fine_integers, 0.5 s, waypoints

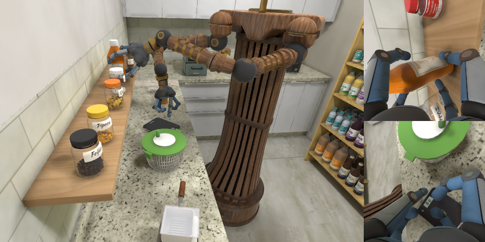R 552 -288 1096, 25 44 -86, -13 -87 -48, 15, tips 0 0 179, 34 0 132, 0 34 133, -34 0 132. L 752 -461 1407, 49 -70 -53, -80 -11 -59, 103, tips 0 62 178, 61 0 178, 0 -61 178, -59 0 178. Camera 1444 463 1738, -70 -51 -51, -60 80 3
55164,-28775,109631,-26330,2604,-2906,1454,0,21,17865,3430,17,13233,16,3435,13255,-3432,15,13211,75186,-46079,140734,17251,-20353,14774,10314,0,6187,17815,6064,8,17823,16,-6087,17834,-5944,-20,17847

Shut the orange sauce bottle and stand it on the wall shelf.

55165,-28720,109650,-26351,2602,-2907,1443,0,20,17825,3442,22,13225,16,3447,13247,-3420,8,13195,72418,-42080,141290,17257,-20346,14771,11269,0,6587,17915,6564,8,17923,-41,-6661,17826,-6560,-20,17927
